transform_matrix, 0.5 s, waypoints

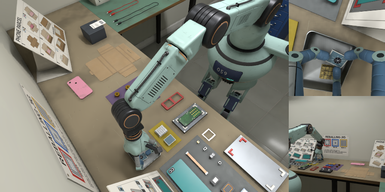R 673 -45 835, 10 23 -97, 94 -34 1, 34, tips 0 -25 132, 22 12 132, -22 12 132. Base. Camera 801 137 1548, -41 -42 -81, -65 76 -6
matrix: 0.325 0.941 0.096 0.673 0.912 -0.339 0.233 -0.045 0.252 0.012 -0.968 0.835; gripper: 0.034; thumb: 0.000 -0.025 0.132; index: 0.022 0.012 0.132; middle: -0.022 0.012 0.132
base: 0.000 0.000 0.000

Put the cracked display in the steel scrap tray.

matrix: 0.327 0.941 0.093 0.673 0.913 -0.340 0.227 -0.045 0.245 0.010 -0.969 0.835; gripper: 0.044; thumb: 0.000 -0.030 0.132; index: 0.026 0.014 0.132; middle: -0.026 0.014 0.132
